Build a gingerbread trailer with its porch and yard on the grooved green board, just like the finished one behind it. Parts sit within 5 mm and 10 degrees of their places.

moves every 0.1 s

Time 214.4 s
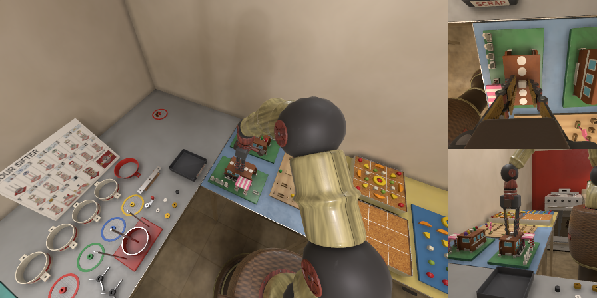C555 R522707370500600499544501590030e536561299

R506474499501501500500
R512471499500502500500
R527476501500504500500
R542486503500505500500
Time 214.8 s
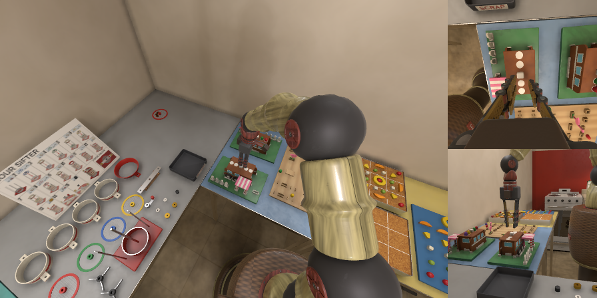C555 R527697371500600500546500589030e540556295

R552498503500506500500
R555505504500507500500
R555511503500508500500
R554514503500507499500
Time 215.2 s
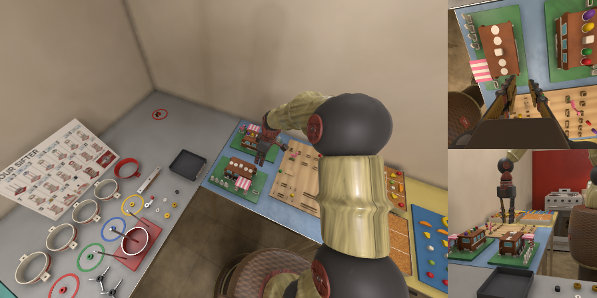C555 R548698372499600499555501584030e549557296

R552518502500507499500
R551521503500507499500
R548526503500506499500
R544529503501506499500
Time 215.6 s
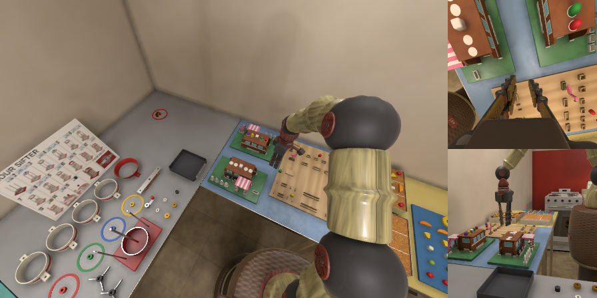C555 R569707374499600499562502578030e559563302

R533531501501504499500
R522529500501503499500
R510522499
R503513499
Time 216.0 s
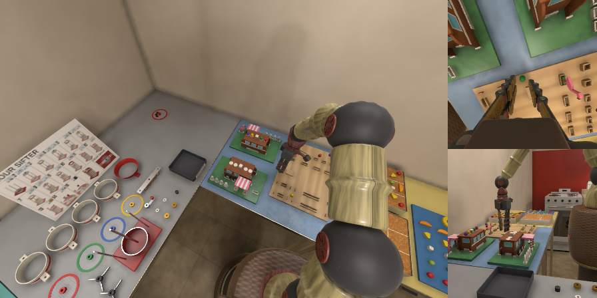C555 R578720375499600499566501575030e564570307

R500505499
R500501499500500500500
hold
hold
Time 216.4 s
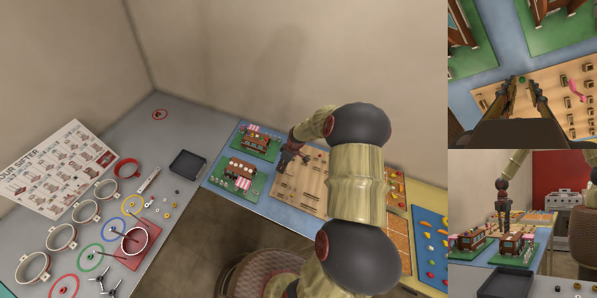C555 R578721375499600499566501575030e565571309

R500505498
R499511498
R499515498
R500513499
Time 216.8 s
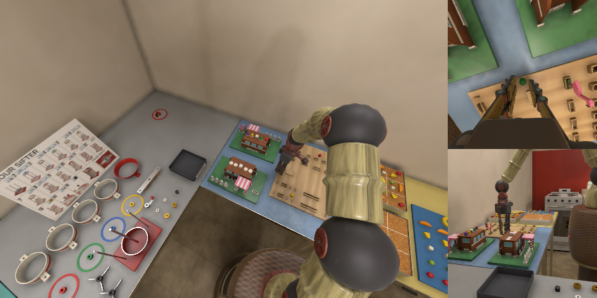C555 R578725375499600499566501575030e565574311

R501507499
hold
hold
R501498499500500500485
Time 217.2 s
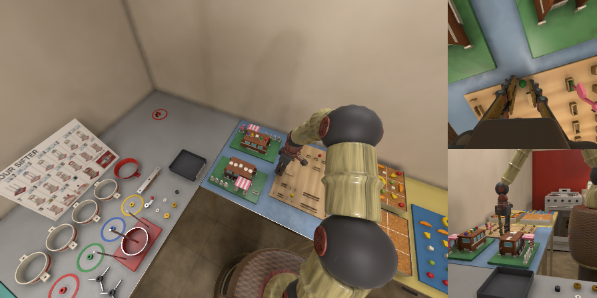C555 R578728374499600499566501575030e565575311

hold
hold
hold
hold
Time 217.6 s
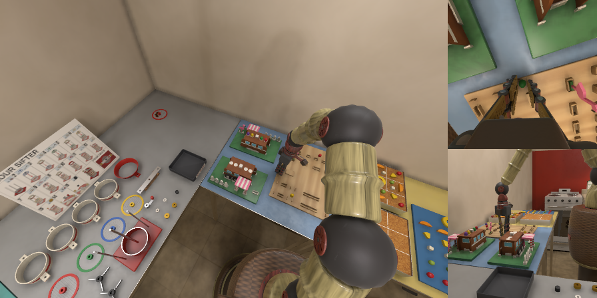C555 R578728375499600499566501575020e565575311

hold
hold
hold
R500491499
R499483499
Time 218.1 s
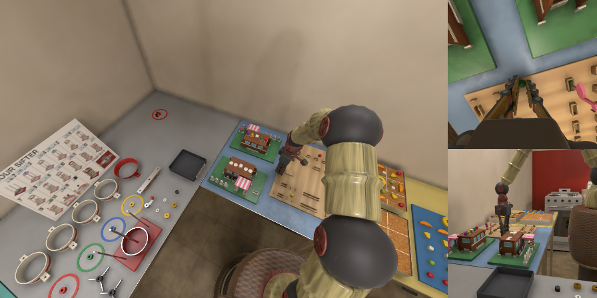C555 R578727374499600499566501575016e565575311

R491472499
R480466498
R468463498500501500500
R461466498
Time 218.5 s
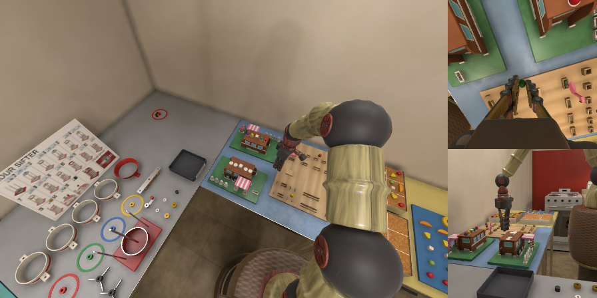C555 R571714375500600500566500575016e560567305

R455471498
R453474499500501500500
R452477498
R452479498500501501500
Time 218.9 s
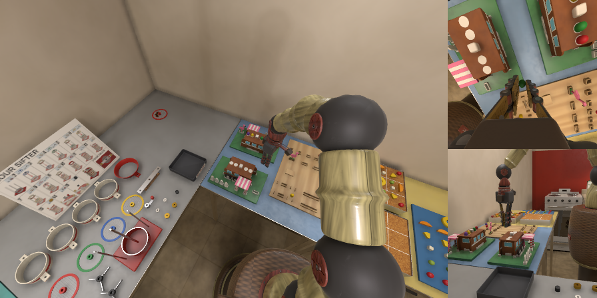C555 R552704374501600500567500574016e550560300

R451481498499502501500
R450483498
R449487498
R449490498500501501500
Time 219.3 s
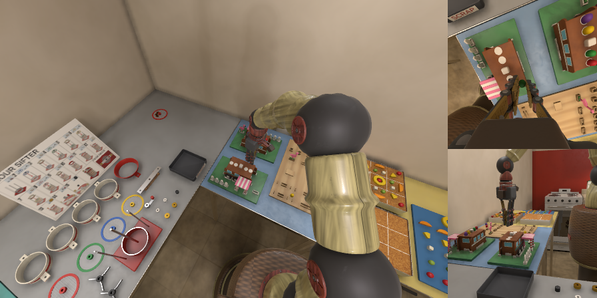C555 R534698374501600499569500573016e541557297

R453496498
R461503498500501501500
R477513498
R493519499
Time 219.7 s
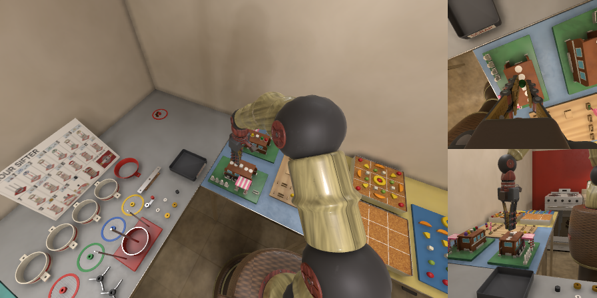C555 R516699374501600499570500572016e534559298

R501519499
R502513499
hold
R500500498
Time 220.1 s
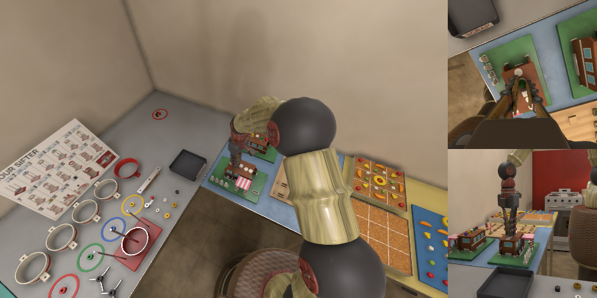C555 R515705373500600499570501572016e533562300

hold
hold
hold
R501500499
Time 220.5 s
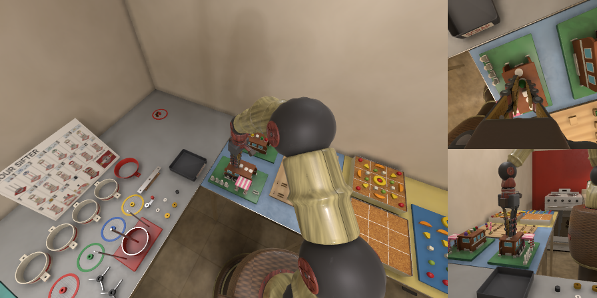C555 R515705373500600499570501572016e533562300

R501501499
R501503499
R501503499
hold
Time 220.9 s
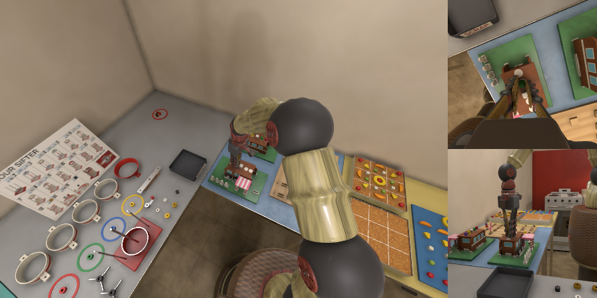C555 R515707373500600499570501572017e533563301

hold
hold
hold
R501499498
hold
hold
R501499498500500500508
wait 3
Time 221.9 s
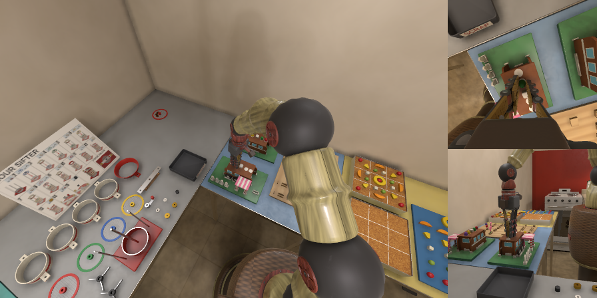C555 R515707373500600499570501572018e533563301

hold
hold
hold
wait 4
R501490499500500500505
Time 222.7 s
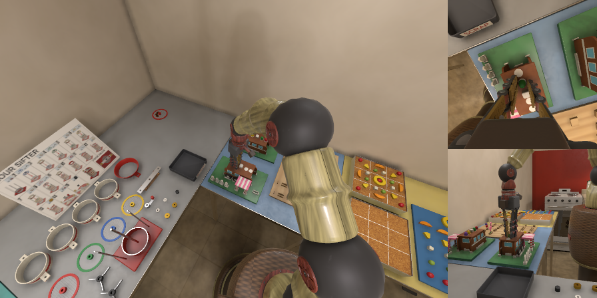C555 R515707373500600499570501572025e533563301

R502481498500501500500
R506472496500504500500
R511470494500507500500
R519475491500512500500
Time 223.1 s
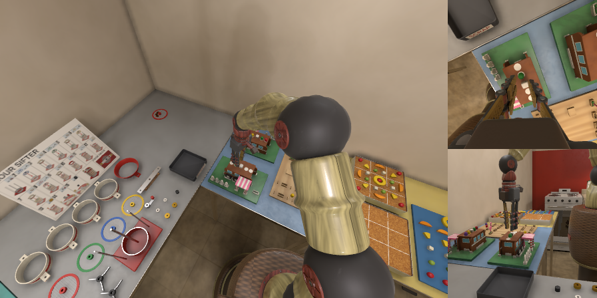C555 R518697372500600499574501567030e535558296

R525485487500517500500
R528493486500519500500
R528496486500519500500
R528498486500519500500
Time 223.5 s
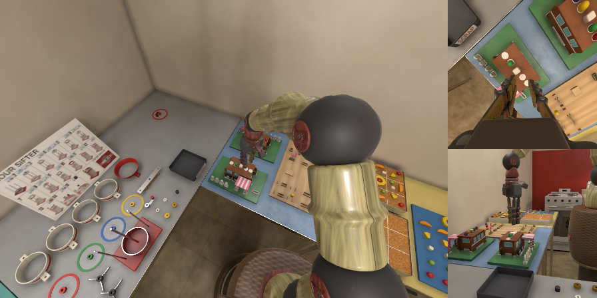C555 R529694367499600499590501544030e540553291

R528500486500519499500
R527500486500519499500
R527501486500519500500
R528502485500519500500
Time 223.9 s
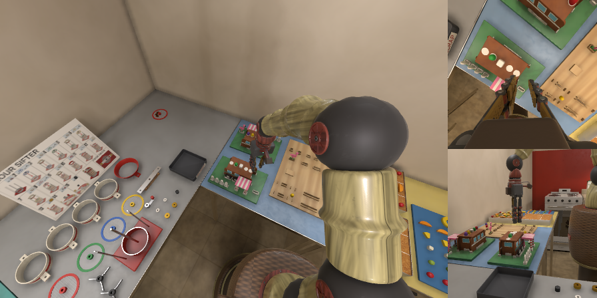C555 R540695362499600500598501518030e545551288

R528503485500519500500
R528504486500519499500
R528504486500518499500
R528506486499518500500
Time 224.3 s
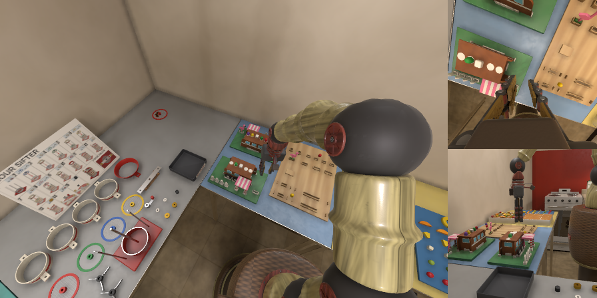C555 R551698356500600500600500492030e550551285

R527506486500519500500
R528506486500519499500
R528506486500519499500
R528507486500519500500
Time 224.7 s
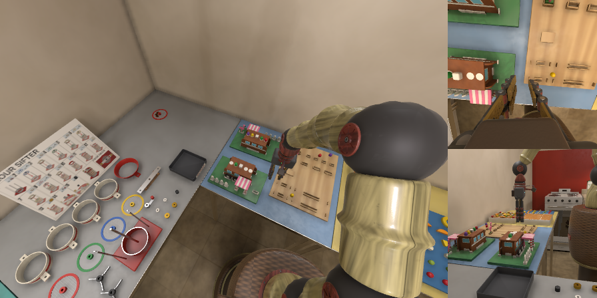C555 R561700352500600500595500468030e554551284

R527509485500519500500
R527510485500518499500
R528510486500518499500
R528511486500519500500
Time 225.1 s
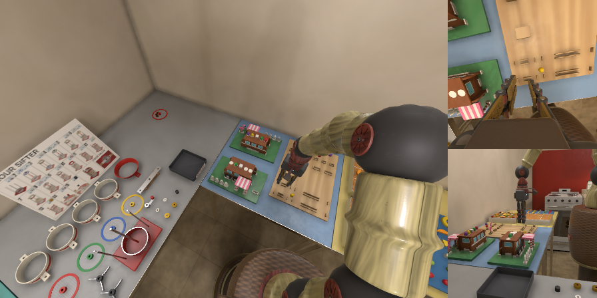C555 R574705346500600500581500441030e560552284

R528513486500519500500
R527516486500519499500
R526518487500518499500
R523522488500516499500
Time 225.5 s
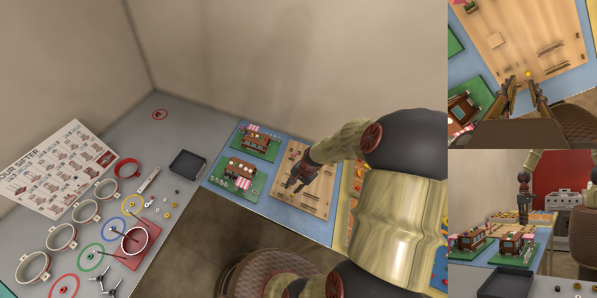C555 R583712341500600500565500424030e566555286

R518524490500512499500
R510521494500507500500
R504513498
R501506498
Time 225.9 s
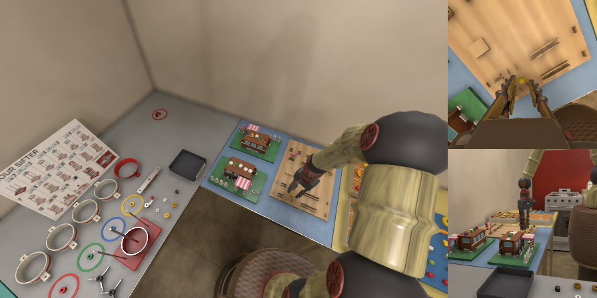C555 R588721339499600500555500417030e570560290

hold
hold
hold
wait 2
R499499500
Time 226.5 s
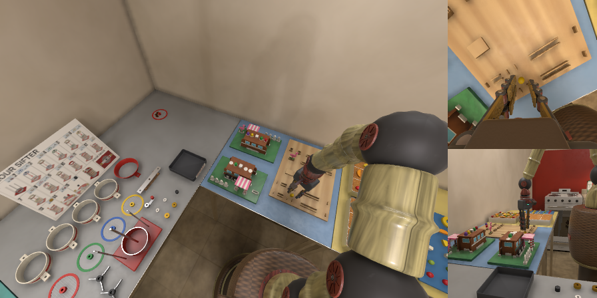C555 R588721339500600500555500417030e570560291

R499498500
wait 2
R500499499
hold
R500502499
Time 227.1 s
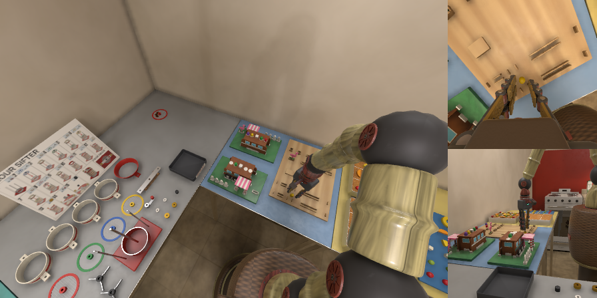C555 R588721339500600500555500417030e570560291

R500508499
R500513499
R500514500
R501510500
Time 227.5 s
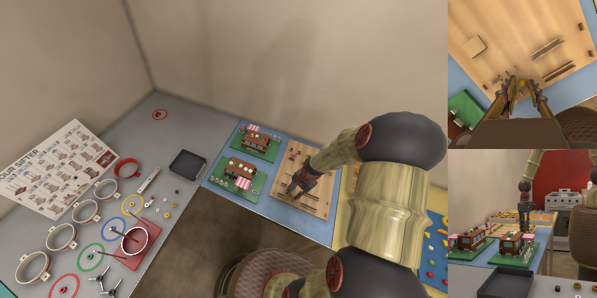C555 R588725339500600499555500417030e571564294

hold
hold
R500498499
R500499499500500500485
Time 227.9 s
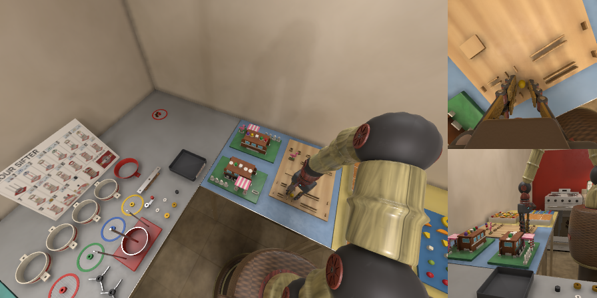C555 R588727339500600500555500417030e572565295

hold
hold
hold
hold
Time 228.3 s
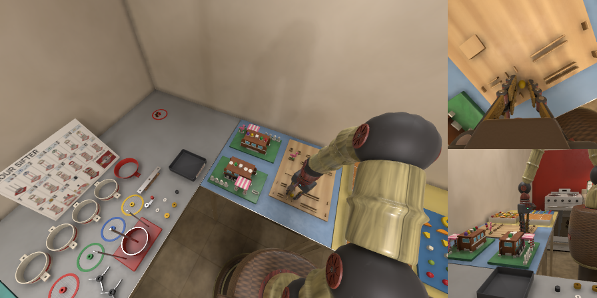C555 R588728339500600500555500417024e572565295

hold
hold
hold
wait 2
R500490499
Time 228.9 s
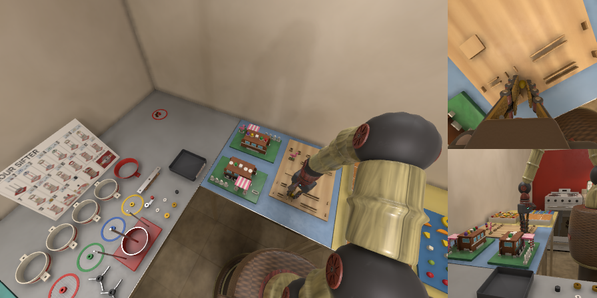C555 R588727339500600499555500417017e572565295

R499481500500501500500
R493469502500504500500
R486464505500509500500
R478465509500514500500
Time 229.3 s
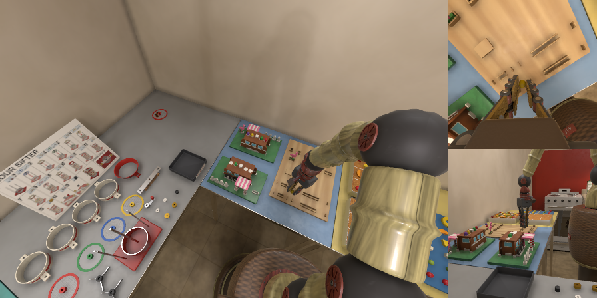C555 R584715341500600500548500412017e568558289

R473472512500517500500
R471478514500519500500
R471482513500519501500
R471483513500519501500
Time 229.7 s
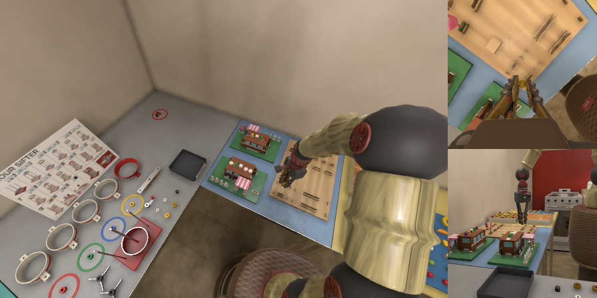C555 R574708346500600500526500404017e560553286

R471484513500519501500
R471486512500519501500
R472488512500519501500
R472488512500519501500
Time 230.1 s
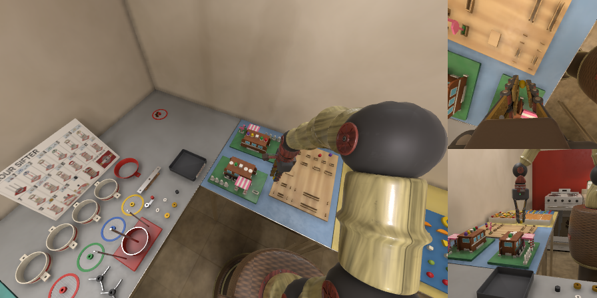C555 R560702352500600499496499400017e555552285

R471489513500519501500
R471490513501519501500
R472491512501519501500
R472492512500519501500
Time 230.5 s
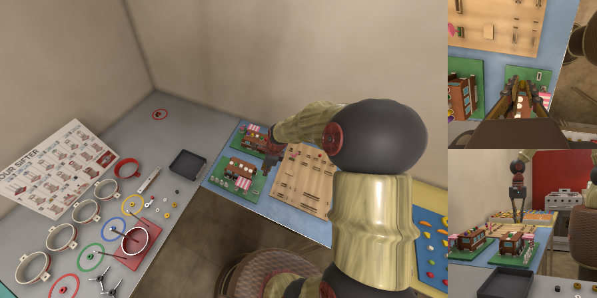C555 R548698357500600500469500405017e549551286

R472493512500519501500
R471495513500519501500
R472496512501519501500
R472498512501519501500
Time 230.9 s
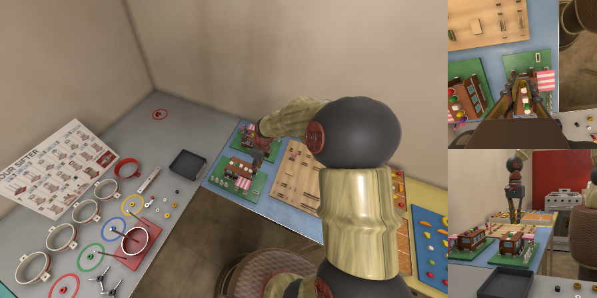C555 R538697362500600500447500415017e544552289

R473502511501518501500
R479510509500514501500
R487518506500509501500
R494518503
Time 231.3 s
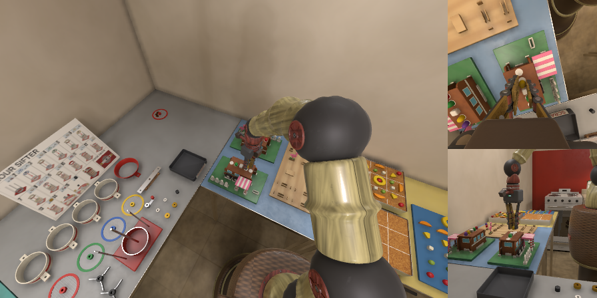C555 R529701367499600500431499428017e540556294

R499512499501502500500
R501504498
hold
hold
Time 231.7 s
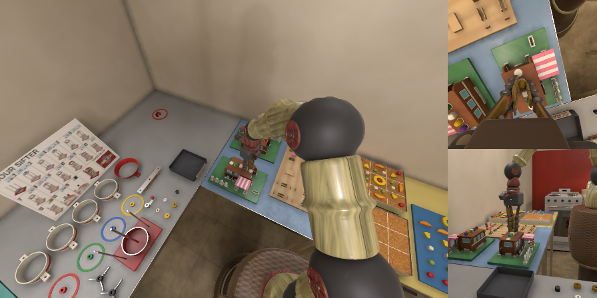C555 R528705367499600501430500429017e539558296

R501499499
hold
R502499499
hold
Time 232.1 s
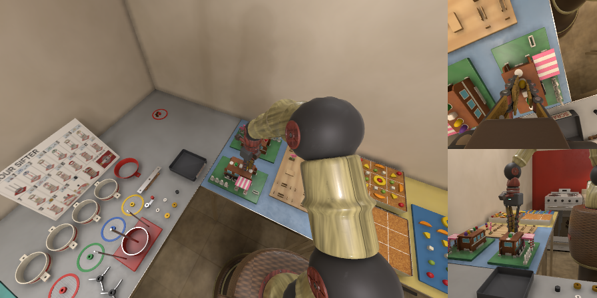C555 R528705367499600501430500429017e540558296

hold
hold
R500497498
R501496498
R501496499
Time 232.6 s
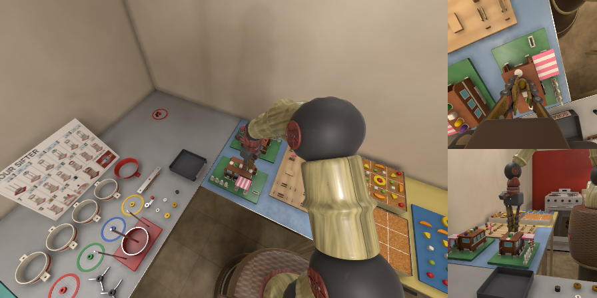C555 R528705366499600501430500429017e540558295

hold
hold
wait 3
R500497498
hold
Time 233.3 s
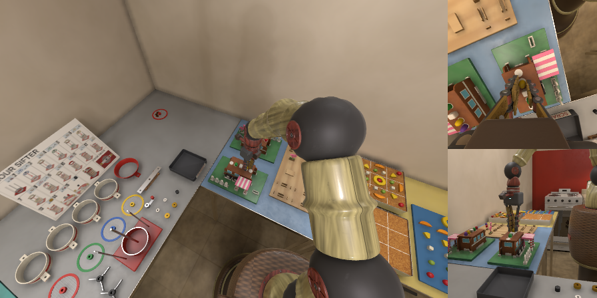C555 R528704366499600501430500429017e540558295

hold
hold
R501499499496500497500
R500499499493500493500
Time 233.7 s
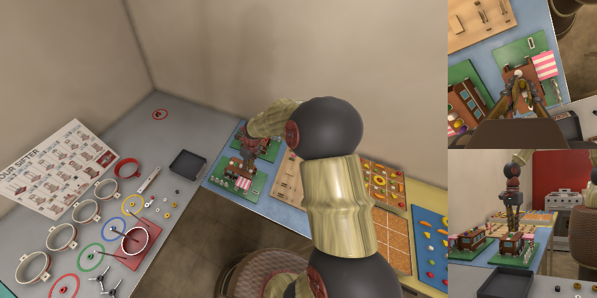C555 R528704366501600499430500429017e539558296

R499499501491500491500
R499498500492500492500
R500498499495500495500
hold
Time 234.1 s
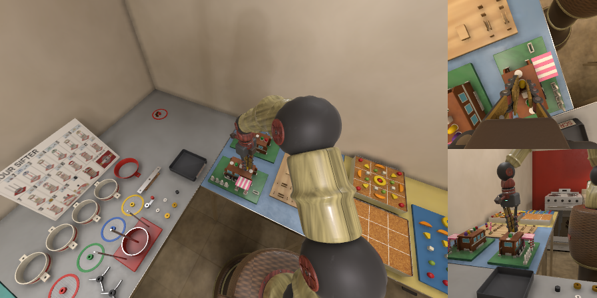C555 R528704366512599488430500429017e536562301

hold
hold
hold
hold
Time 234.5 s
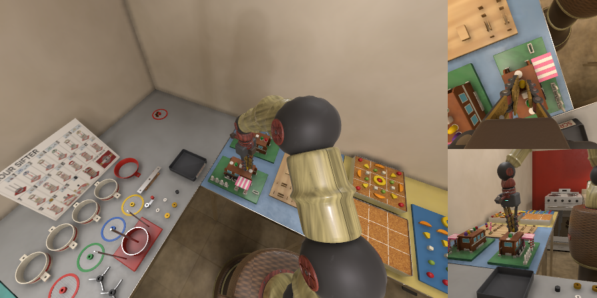C555 R528704367512599488430500429017e535562301

R500499499
R500499499
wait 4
R501499499
R501501499
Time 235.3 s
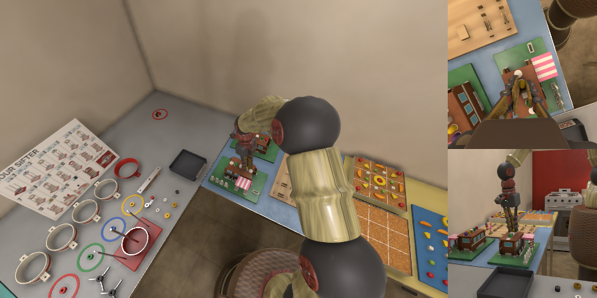C555 R528704367512599488430500429017e535562301

R501502498
R501501498
hold
hold
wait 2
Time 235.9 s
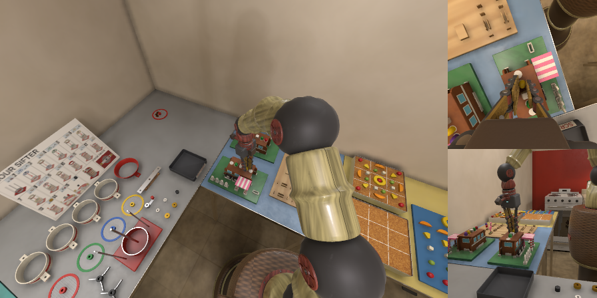C555 R528706366512599488430500429017e535562302

R501498499
hold
hold
R501498499500500500508
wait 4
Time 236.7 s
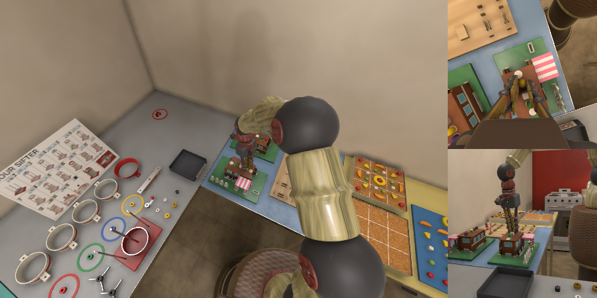C555 R528705367512599488430500429021e535563302

hold
hold
hold
R501490498500500500505
R502481499
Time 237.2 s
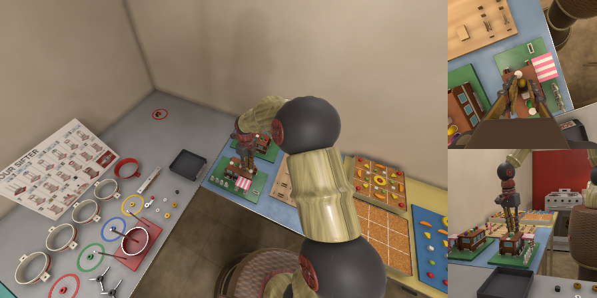C555 R528703366512599488430500429025e535562301

R509474501
R520474503500499501500
R536479508501499501500
R549486512501499501500
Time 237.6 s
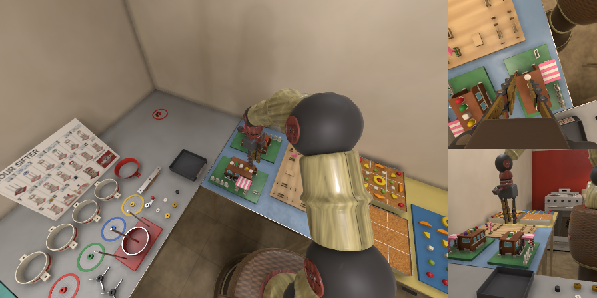C555 R538695370511599489431500428030e540557298

R555493513501498501500
R556497514501498501500
R555499513502498501500
R555500513
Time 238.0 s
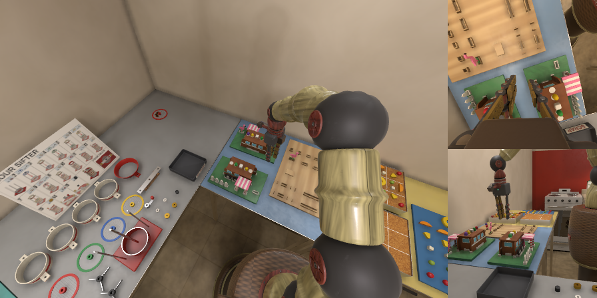C555 R560694375508599491433499426030e550558299

R556502513502498501500
R556503514
R556504514502498501500
R555504514
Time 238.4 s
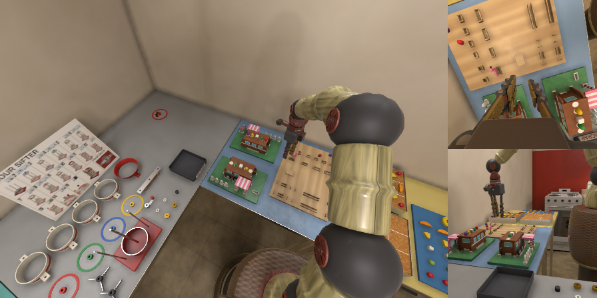C555 R580696381507599492434499425030e561562304

R555506513502498500500
R555507513502498500500
R555507513502498501500
R555508513
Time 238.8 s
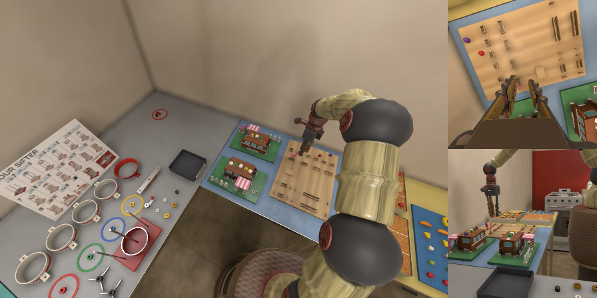C555 R605699388505600495436499423030e573569308

R555509513502498501500
R554510513
R553510514502498501500
R552512513
